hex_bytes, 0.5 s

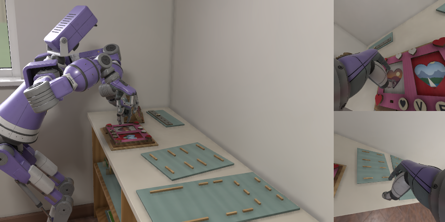R -153 408 1354, 0 100 0, 99 0 -11, 27, tips 15 18 125, 15 76 126, 6 43 74, -10 40 66. L -210 583 1716, -5 100 8, -70 2 -71, 22, tips 15 -21 124, 15 -73 126, 6 -44 74, -10 -40 66. Base. Camera 661, 1 29 96, 100 -4 0

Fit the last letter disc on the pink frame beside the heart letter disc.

800800800800800800B7080080080080080080080080080080080080085925980E7BE7E065CC53800800800800800800800800800800800800800800800
